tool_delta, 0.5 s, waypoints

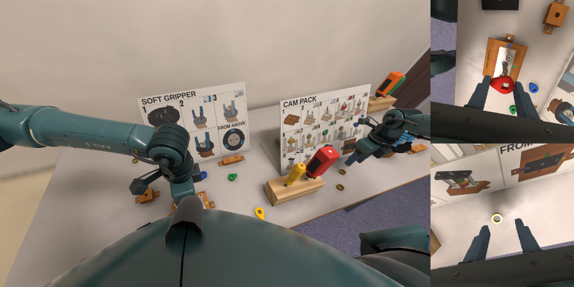R 544 498 355, 1 100 0, 96 -1 28, 45. L -78 415 184, 1 100 1, -30 -1 95, 40. Base. Head -8 48. Camera 569, 0 74 67, 100 0 0

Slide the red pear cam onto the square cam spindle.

R500500500 L501501542501500500492 B500500500 E500499
